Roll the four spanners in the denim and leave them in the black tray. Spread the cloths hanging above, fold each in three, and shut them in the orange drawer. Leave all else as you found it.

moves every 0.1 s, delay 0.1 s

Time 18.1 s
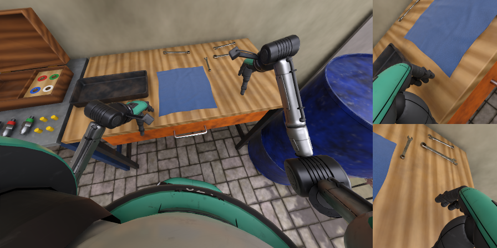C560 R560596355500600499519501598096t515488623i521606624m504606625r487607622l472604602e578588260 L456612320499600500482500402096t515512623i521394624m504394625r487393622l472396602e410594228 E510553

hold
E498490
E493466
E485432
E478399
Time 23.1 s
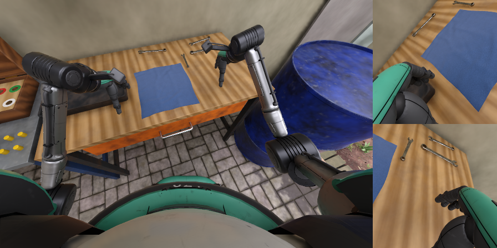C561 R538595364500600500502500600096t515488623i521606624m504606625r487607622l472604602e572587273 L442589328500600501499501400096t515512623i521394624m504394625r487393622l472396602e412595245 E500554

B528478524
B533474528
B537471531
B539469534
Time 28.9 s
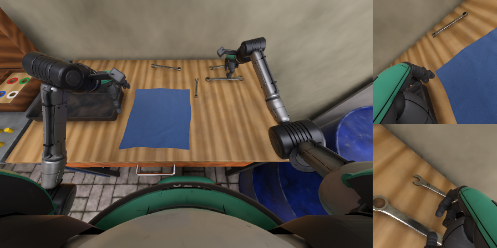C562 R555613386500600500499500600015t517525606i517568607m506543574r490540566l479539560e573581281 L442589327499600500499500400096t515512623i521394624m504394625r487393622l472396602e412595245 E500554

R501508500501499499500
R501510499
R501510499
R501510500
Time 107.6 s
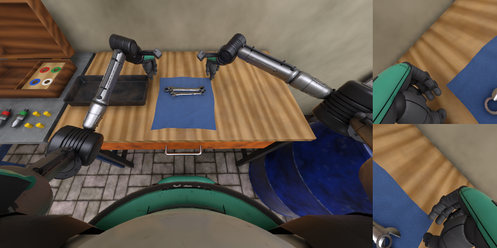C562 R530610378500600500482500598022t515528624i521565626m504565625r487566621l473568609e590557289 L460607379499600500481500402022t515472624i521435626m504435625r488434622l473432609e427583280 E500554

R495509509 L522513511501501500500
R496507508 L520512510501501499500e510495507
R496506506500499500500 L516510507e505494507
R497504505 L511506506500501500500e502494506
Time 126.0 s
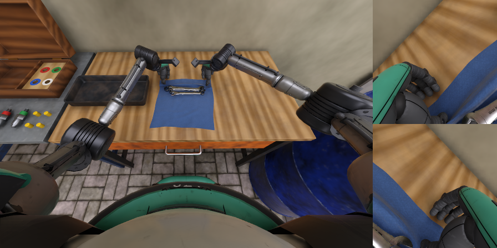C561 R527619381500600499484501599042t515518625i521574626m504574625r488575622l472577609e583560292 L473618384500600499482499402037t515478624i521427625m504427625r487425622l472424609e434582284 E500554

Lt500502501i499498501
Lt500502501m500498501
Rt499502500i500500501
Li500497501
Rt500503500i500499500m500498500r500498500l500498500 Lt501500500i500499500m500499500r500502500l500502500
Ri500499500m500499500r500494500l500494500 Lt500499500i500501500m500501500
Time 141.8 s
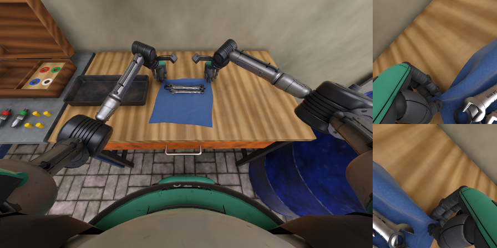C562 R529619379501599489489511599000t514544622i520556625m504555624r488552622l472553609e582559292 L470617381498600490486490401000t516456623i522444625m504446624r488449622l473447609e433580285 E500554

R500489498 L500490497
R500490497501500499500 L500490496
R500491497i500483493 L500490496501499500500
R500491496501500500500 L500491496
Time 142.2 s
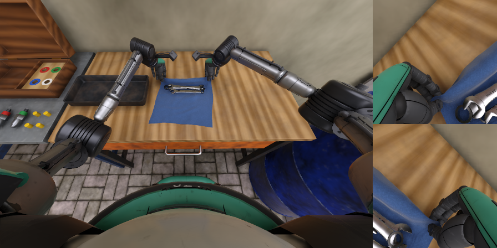C562 R529615378501600491489510599000t514544622i520556625m504555624r488552622l472553609e584558292 L469614380498600491486491401000t516456623i522444625m504446624r488449622l473447609e432580285 E500554

R500491495 L500491495501500500500
R500492494501500500500 L500492494
R500492493501500500500m500492497 L500492493501500500500
R500492492 L500492493501500500500
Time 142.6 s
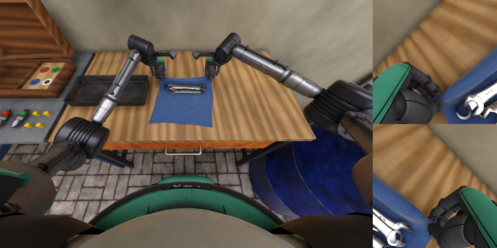C562 R529611376501600492489508599000t515545622i521556625m504555624r488552622l472553609e586558291 L470610378498600492487492401000t516456623i522444625m504446624r488449622l473447609e431581284 E500554

R500494492501500500500t504525487r500499500 L500493492501500500500
R500495492501500500500 L500494493501500500500
R500496493l500499500 L500496494
R500497496t504525487i498482493 L500497496
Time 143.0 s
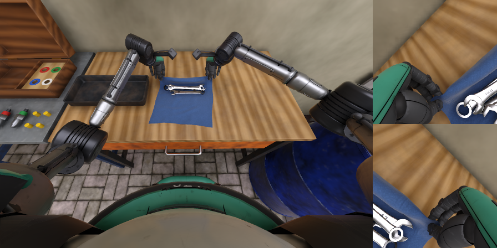C562 R529609373501600494489506599000t515545622i521556625m504554625r488551622l472553609e589558289 L469608375498600494487494401000t516456623i522444625m504446624r488449622l473447609e429582282 E500554

R500498498m501492496 L500498498500500500500
Ri499482492r500499500 L500499499
Rt505526486m501491496l500499500
hold
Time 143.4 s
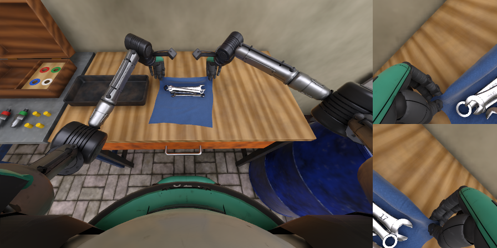C562 R529608372501600494489507599000t514545622i518557625m504554625r488550622l472552609e590557289 L469607374498600494487494401000t516456623i522444625m504446624r488449622l473447609e429582281 E500554

Ri502481492
hold
hold
hold
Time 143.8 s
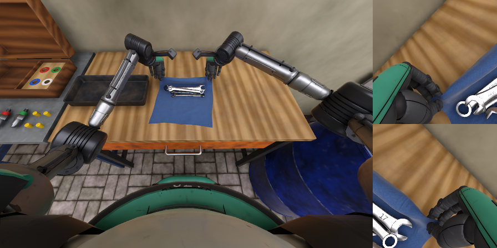C562 R529608372501600494489507599000t518546622i524557626m504553625r488550622l472551609e590557289 L469607374498600494487494401000t516456623i522444625m504446624r488449622l473447609e429582281 E500554

R500500500501500500500r500499500
R500500499
R500499497 L500499498
R500499495 L500499495501500499500
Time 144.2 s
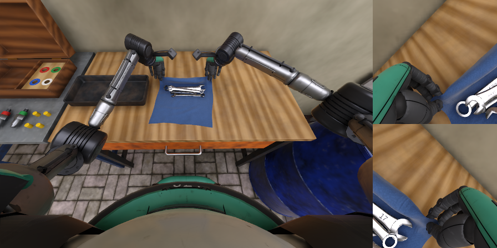C562 R529608372501600494489506599000t518546622i525556626m504553624r488549622l472551609e590558289 L469607374498600494487494401000t516456623i522444625m504446624r488449622l473447609e429582281 E500554

R500499493500500501500 L499499493
R499499491 L500499491
R500498490 L500499490
R500499490501499500500 L500499489
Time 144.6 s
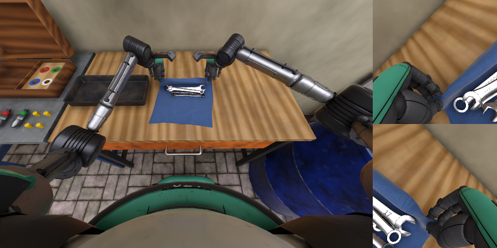C562 R529608369500600495489505599000t518546622i525556626m504553624r488549622l472551609e592558287 L470607371499600495487495401000t516456623i522444625m504446624r488449622l473447609e427584279 E500554

R500500490 L500499489
R500501489 L500500489
R500502489 L500501490
R500503490 L500503490
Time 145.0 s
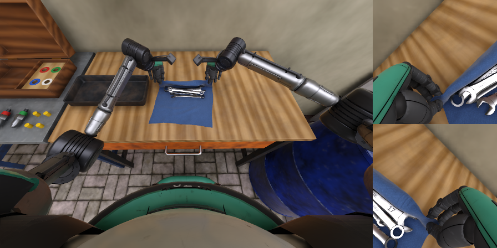C562 R529608365501600496489504599000t518546622i525556626m504553624r488549622l472551609e595558285 L469607367499600495487495401000t516456623i522444625m504446624r488449622l473447609e426586276 E500554

R500504491e505498497 L500504491
R500504492 L500504492
R500503493 L500504493
R500503495 L500503495
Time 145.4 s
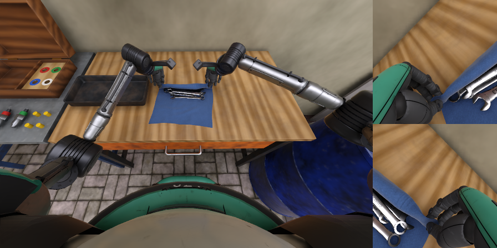C562 R529610361501600496489504599000t518546622i525556626m504553624r488549622l472551609e597558284 L469609363499600495487495401000t516456623i522444625m504446624r488449622l473447609e424588273 E500554

hold
R500500499
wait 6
R500500500
hold
hold
hold
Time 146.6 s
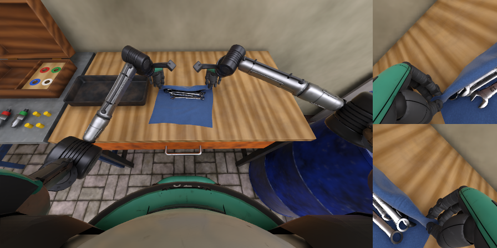C562 R529610360501600496489504599000t518546622i525556626m504553624r488549622l472551609e597559283 L469609362499600495487495401000t516456623i522444625m504446624r488449622l473447609e424588272 E500554

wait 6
R500499498 L500499498
R501499497 L499499496
R501499496 L499499495
R501498494 L499498494
R500498493499500500500 L500498493500501499500
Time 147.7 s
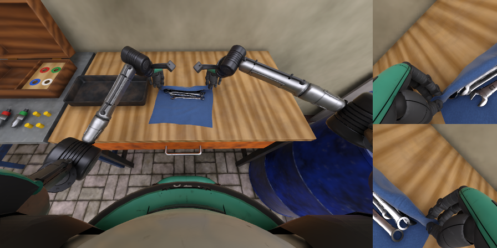C562 R529610359501600496489504599000t518546622i525556626m504553624r488549622l472551609e598559283 L469609361499600495487495401000t516456623i522444625m504446624r488449622l473447609e423588272 E500554

R500499493 L500499492
R500500492 L499499491
R500500492 L499499491
R500500492 L500500492
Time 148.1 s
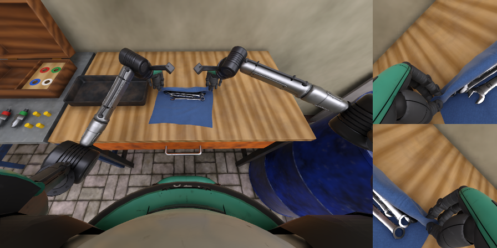C562 R529610356501600495489505599000t518546622i525556626m504553624r488549622l472551609e599559282 L469609358500600495486495401000t516456623i522444625m504446624r488449622l473447609e422589269 E500554

R500501492 L500502492
R500503492 L500503493
R500503493 L500502494
R500502495 L500502495
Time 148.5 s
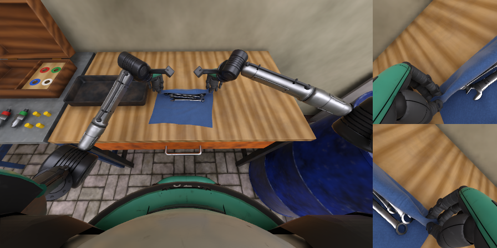C562 R529611353501600495489505599000t518546622i525556626m504553624r488549622l472551609e601559280 L469610355500600495486495401000t516456623i522444625m504446624r488449622l473447609e421590267 E500554

R500501496 L500502496
R500501498
L500500499
hold
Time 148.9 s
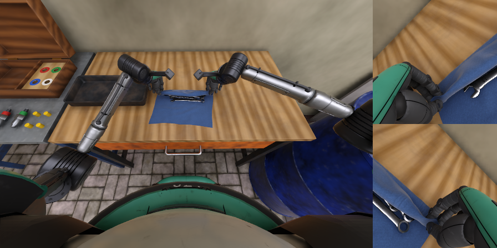C562 R529611352501600495489505599000t518546622i525556626m504553624r488549622l472551609e601560279 L469610353500600495486495401000t516456623i522444625m504446624r488449622l473447609e420591266 E500554

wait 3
R500499500500501500500
hold
hold
R500500499
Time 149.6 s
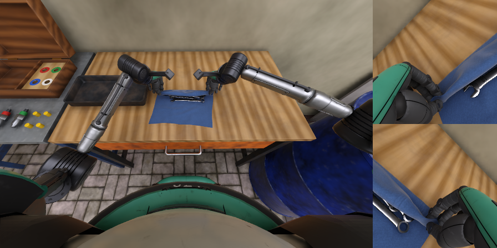C562 R529611352501600495490505599000t518546622i525556626m504553624r488549622l472551609e601560279 L469610353500600495486495401000t516456623i522444625m504446624r488449622l473447609e420591266 E500554

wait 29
R500501499 L500500499
R500502498 L500502498
R500504496 L500504496
R500505495 L500505495500499501500
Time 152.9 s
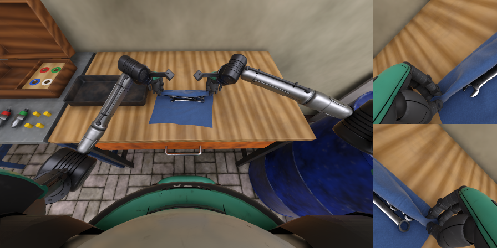C562 R529612351501600495490505599000t518546622i525556626m504553624r488549622l472551609e601560279 L469611353500600495486495401000t516456623i522444625m504446624r488449622l473447609e420591265 E500554

R499506494500500501500 L500506495
R499507495 L500507496
R500507496 L500507497
R500507496 L500507497
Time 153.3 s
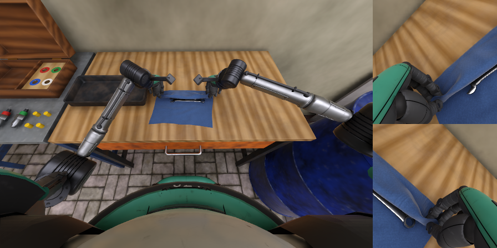C562 R529615349500600495490505599000t518546622i525556626m504553624r488549622l472551609e602561278 L469614351499600495487495401000t516456623i522444625m504446624r488449622l473447609e420592263 E500554

R500506497 L500506497
R500504498 L500504498
hold
hold
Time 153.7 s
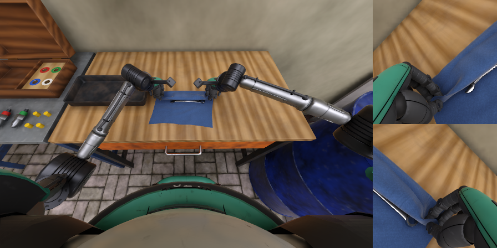C562 R529617348500600495490505599000t518546622i525556626m504553624r488549622l472551609e602562277 L469616350499600495487495401000t516456623i522444625m504446624r488449622l473447609e420593262 E500554

R500500500
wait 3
R500500498t501525487r500501500 L500500498i498517493
R500500497t500513493i496490495m501499498r499506500l499505501 L500500497t502485493i498510496m500500499r500495501l499495501
R500500495t498493500i497502498m500510500r500513501l499512501 L500500496t500506500i499496499m500491501r500486501l499488501
R500499495t497479502i498511499m500512500r500517501l500517500 L500499495t499519502i499488500m500487501r500482501l499485500
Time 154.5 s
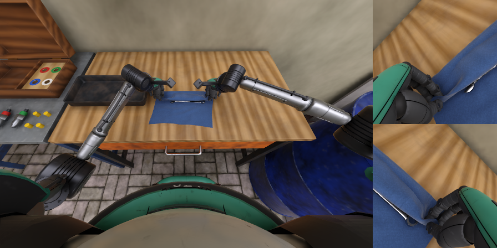C562 R529617347500600495490505599000t518546622i524557626m504553624r487551622l472553610e602562277 L469616350499600495487495401000t516456623i522444625m504446624r488448622l472446610e419593262 E500554

R500499494t498477503i498512500m500514501r501511499l501512499 L500500494t500522502i500487500m500486501r500488499l501488499
R500500494t499484502r500508499 L500500494t500515502m500492501r500494499l501493499
R500500492t500495501m500504501l501504500 L500500493t500505500i500497500m500497500l501496500
R500500491r500503500 L500499491l500498500
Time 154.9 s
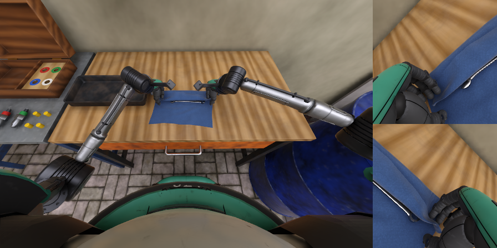C562 R529617345500600495490505599029t515525624i521569625m504569625r488567621l472568609e603562276 L469616348499600495487495401030t515475624i521431625m504431625r488431622l472430609e419593260 E500554

R500500490i500499500 L500499490
R500500489i500499500 L500500489
R500499489 L500499489
R500499489e504496498 L500498489
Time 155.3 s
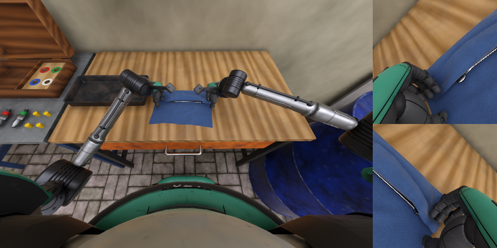C562 R529617341500600495490505599030t515524625i521569625m504569626r488570621l473571610e605562274 L469616344499600495487495401030t515476624i521430625m504431625r488431622l472428609e417594257 E500554

R500498489 L500498489
R500496490 L500497489
R500493491 L500493491
R500489492 L500489492
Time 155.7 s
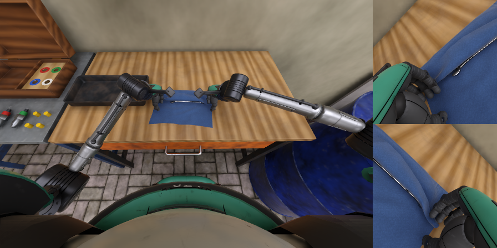C562 R529616337500600495490505599030t515524625i521569625m504569626r488570621l473571610e606561273 L469615339499600495487495401030t515476624i521430625m504431625r488431622l472428609e416594254 E500554

R500486494 L500486495
R499484497 L500484497
R500486499 L500486499
R500489500 L500489499
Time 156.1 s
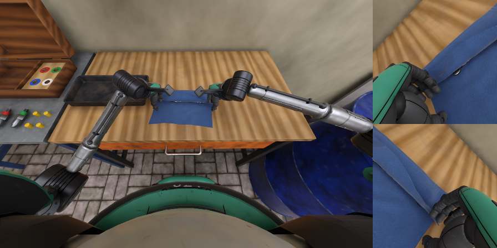C562 R529611334500600495490505599030t515524625i521569625m504569626r488570621l473571610e608559272 L469610337499600495487495401030t515476624i521430625m504431625r488431622l472428609e415594255 E500554

R500494500 L500494500
R500497500
hold
hold
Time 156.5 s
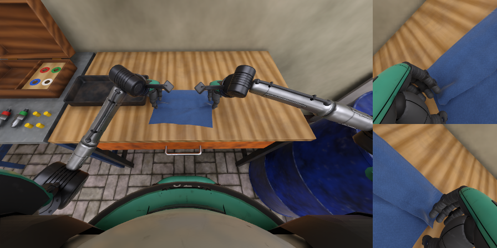C562 R529608334500600495490505599030t515524625i521569625m504569626r488570621l473571610e608559273 L469607337499600495487495401030t515476624i521430625m504431625r488431622l472428609e416594256 E500554

hold
R498499501t500499500i500502500m500501500r500502500l500502500 L498498499500501500500t500503500i500498500m500498500r500497500l500497500
R496498502501500500500t500493500i500507500m500507500r500507500l500508499 L495497499t500508500i500492500m500492500r500491500l500492500
R493497504502501500500t500488500i500512500m500512500r500512500l500511499 L492497499501502500500t500513500i500487500m500487500r500488500l501490500
R491496504503501500500t500484500i500516500m500516500r500514500l500516499 L490496499501502500500t500512500i500488500m500488500r500488500l500489500
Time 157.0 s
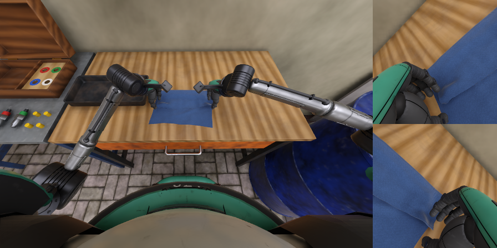C562 R528608335500600496490504599039t515520625i521574625m504574626r488575622l473576609e607559273 L468606336499600495486495401041t515481624i521425625m504425625r487424622l472423609e415593256 E500554

R489496505504501500500t500483500i500517500m500517500r500516500l500513499 L489495498501503499500r500493500
R489496505504501500500t500482500i500517500m500517500r500517500l500512497 L488495498501503499500l500496500
R488497505504502500500t500483499i500513500m500517499r500518500l500511496 L487495498501503500500
R488497505505502500500t500487498i500509500m500513500r500511500l500510496 L488495498501503500500
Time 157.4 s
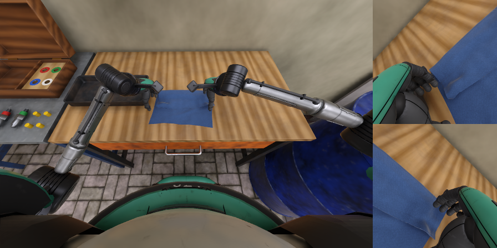C562 R524606337500600501492499600083t515498625i521596625m504596626r488596622l473594607e604560276 L463605336500600497482497402060t515491624i521416625m504416625r487415622l472413609e411592253 E500554

R487498505505501500500i500505499r500507500l500508496 L488496498501503500500
R488498505504501500500i500504499m500503500r500504500 L488496498501503499500
R488498504504501501500 L489496498501503500500
R488498504504501501500 L489496498501503500500e488494494
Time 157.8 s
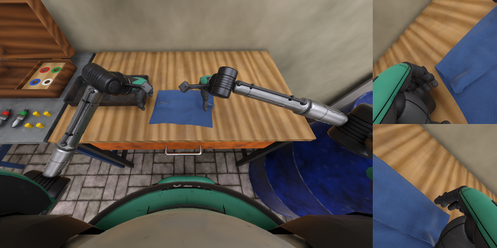C562 R519605340500600507494493600096t515488623i521603625m504606626r487607622l472604602e600562279 L458603335500600498477498403060t515491624i521416625m504416625r487415622l473413609e407591251 E500554

R488499504504501500500 L489497497501503500500
R488499505504501500500e490502508 L489498497501503499500t500502500i500498500m500498500r500498500l500498500
R488500504504502500500e489502508 L489498498501503499500t500508500i500493500m500492500r500492500l500496499
R487501504503502500500 L490498498500504500500t500512500i500489500m500488500r500488500l500491497
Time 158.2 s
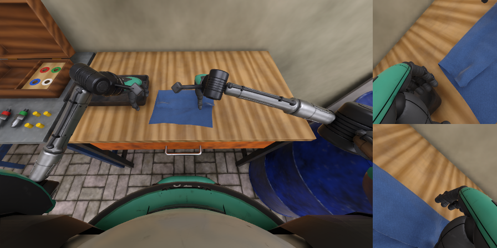C562 R514605342499599513496487599096t515488623i521605624m504606625r487607622l472604602e596564281 L453602334500600500473500404063t515492624i521414625m504414625r487414622l472411609e402588248 E500554

R485501505503501500500 L489498497500504500500t500509500i500491500m500491500
R484502505503501500500 L488499497500504500500
R484502505503501500500 L488498497500505500500
R484503504503501500500 L488498497500505500500
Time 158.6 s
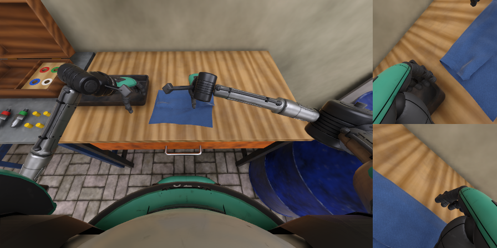C562 R507605344500599517498483598096t515488623i521605624m504606625r487607622l472604602e590566284 L449601333500600500467500406084t515503624i521404625m504404625r487403622l472404606e399587245 E500554

R486504504503501500500 L490498497500504500500
R487504503503501500500 L491499498500504500500l500499500
R489504502503501500500 L493499498500505500500
R492505502503502500500 L494500498500504500500
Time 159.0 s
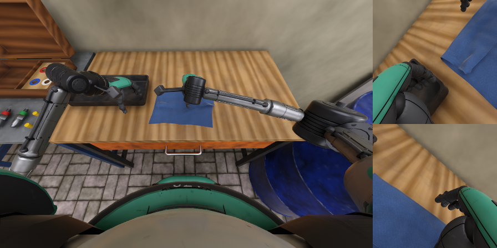C562 R502607346500598521499479598096t515488623i521605624m504606625r487607622l472604602e584568286 L445600332500600500461500408084t515503624i521404625m504404625r487403622l472403606e396585243 E500554

R495507501 L496499499500503500500
R498508500 L498499500500502500500
R500509500501500500500e500500499
R500510500 L500500500500501500500
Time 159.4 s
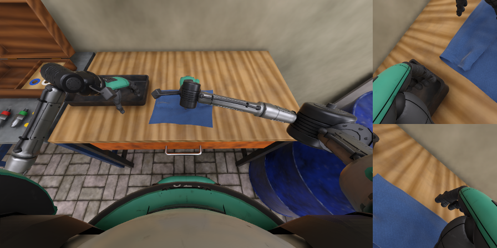C562 R500610347501597523501477597096t515488623i521605624m504606625r487607622l472604602e582570286 L443600332500600500457500410084t515503624i521404625m504404625r487403622l472403606e395583242 E500554

R500509500
R500508500
hold
hold
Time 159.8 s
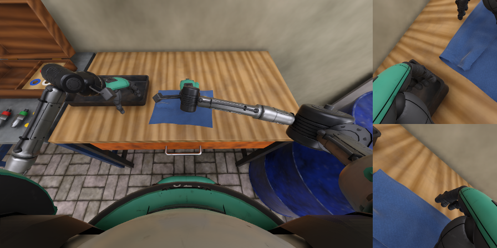C562 R500614347501597524501476597096t515488623i521605624m504606625r487607622l472604602e581571286 L443601332500600500456500410084t515503624i521404625m504404625r487403622l472403606e394583242 E500554

R500500499
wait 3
R500500500
R500502500
R500503500
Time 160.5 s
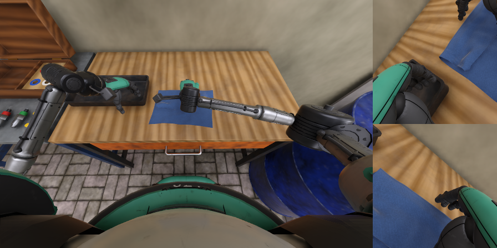C562 R500614347501597524501476597096t515488623i521605624m504606625r487607622l472604602e581571286 L443601332500600500456500410084t515503624i521404625m504404625r487403622l472403606e394583242 E500554

R500503500
R500503500
R500504500
hold
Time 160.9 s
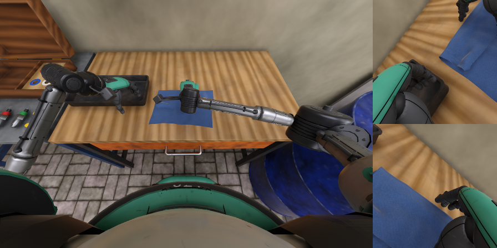C562 R500615347501597524501476597096t515488623i521605624m504606625r487607622l472604602e581571286 L443601332500600500456500410084t515503624i521404625m504404625r487403622l472403606e394583242 E500554

R500500500t501500500
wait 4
Rt502500500
R501500500
R501499501
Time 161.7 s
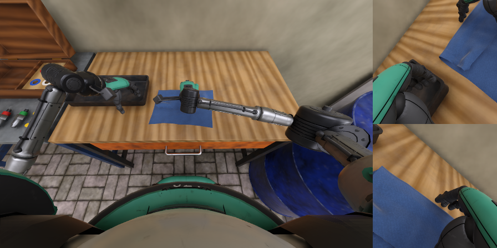C562 R500616347501597524501476597096t515488623i521605624m504606625r487607622l472604602e581571286 L443601332500600500456500410084t515503624i521404625m504404625r487403622l472403606e394583242 E500554

R501499502501500501500
R500499504
R500499506t499500500
R500499508499500500500
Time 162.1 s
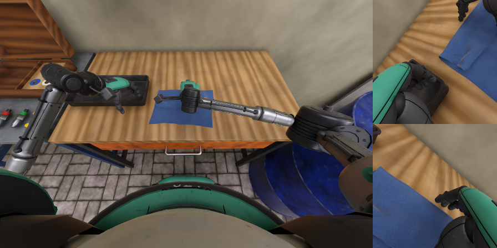C562 R500616348500597524501476597096t516487623i521605624m504606625r487607622l472604602e581571285 L443601332500600500456500410084t515503624i521404625m504404625r487403622l472403606e394583242 E500554

R500500508
R500499508
R500499508
R500500509499500500500
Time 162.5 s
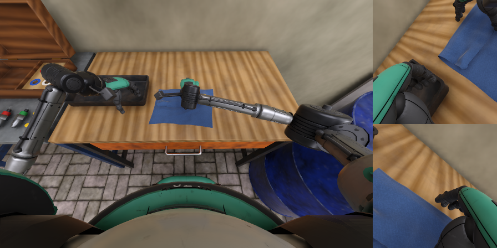C562 R500616351500597523501477597096t515487623i521605624m504606625r487607622l472604602e580571286 L443601332500600500456500410084t515503624i521404625m504404625r487403622l472403606e394583242 E500554

R500501508497500500500
R500501508496500500500
R500501508496500500500
R500501508495501501500
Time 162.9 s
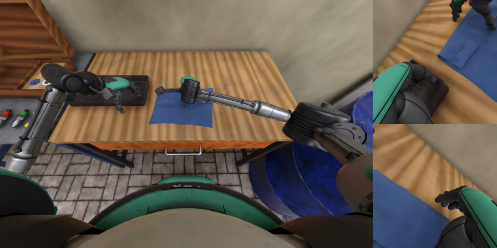C562 R500616354500598520501480598096t515488623i521605624m504606625r487607622l472604602e579570287 L443601332500600500456500410084t515503624i521404625m504404625r487403622l472403606e394583242 E500554

R500502508494500501500
R500502508494500500500
R501503507495500500500
R501502506495500500500
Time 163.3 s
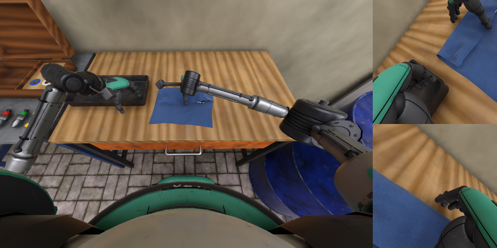C562 R500617358500599512501488599096t515488623i521605624m504606625r487607622l472604602e577569289 L443601332500600500456500410084t515503624i521404625m504404625r487403622l472403606e394583242 E500554

R500502506495500500500
R500502506495500500500
R500502505496500500500
R501502504497500500500
